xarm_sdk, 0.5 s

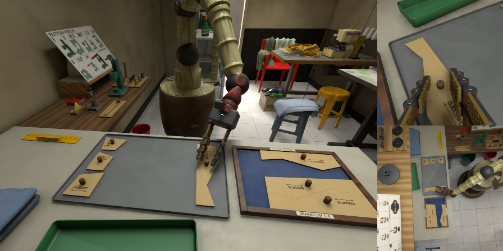R 656 -75 44, 48 -52 -71, -73 -69 1, 36. Camera 1080 -238 470, -81 19 -55, 23 97 -1
arm.set_servo_cartesian([656.5, -74.5, 43.7, 179.5, -44.9, -46.2])
arm.set_gripper_position(231)

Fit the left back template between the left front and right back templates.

arm.set_servo_cartesian([656.4, -75.4, 42.4, 179.4, -44.9, -46.1])
arm.set_gripper_position(0)
